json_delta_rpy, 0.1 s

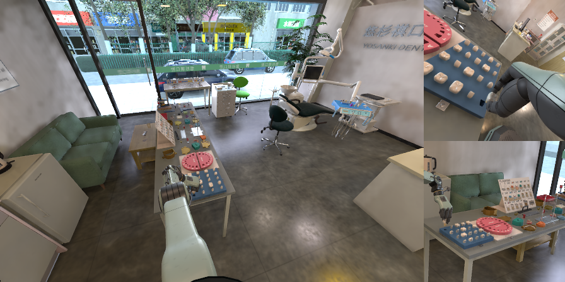R 725 188 69, 0 0 -100, 33 -95 0, 13, tips 19 33 149, 21 76 151, 8 54 76, -14 52 67. Base. Head 5 36. Camera 117 8 939, 81 7 -59, 8 -100 0

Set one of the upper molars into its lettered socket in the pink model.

{"arm": {"grip": 0.00}}
